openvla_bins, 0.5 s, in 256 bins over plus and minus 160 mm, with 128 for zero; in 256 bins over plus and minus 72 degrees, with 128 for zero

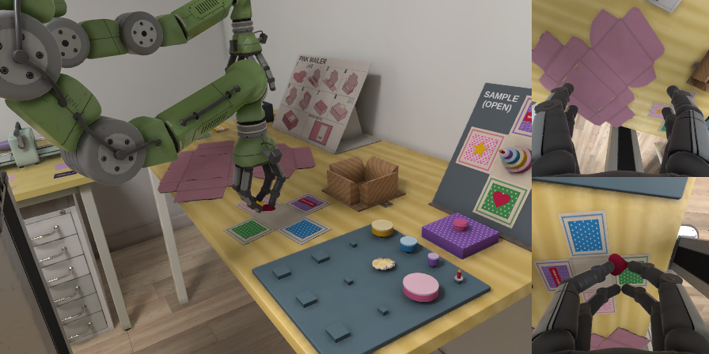R -10 51 899, 11 91 39, -82 30 -48, 18, tips 19 -15 146, 18 18 147, -18 9 144, -18 -8 144. L -48 -265 1207, 10 91 40, 72 21 -66, 126, tips 18 74 147, 18 -74 147, -18 -74 147, -18 74 147. Base. Camera 476, -10 -91 -39

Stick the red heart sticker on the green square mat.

100 149 155 128 125 126 5 128 128 128 128 128 128 128 128 128 128 128 128 128 128 129 128 128 128 255 128 128 128 128 128 128 128 128 128 128 128 128 128 128 128
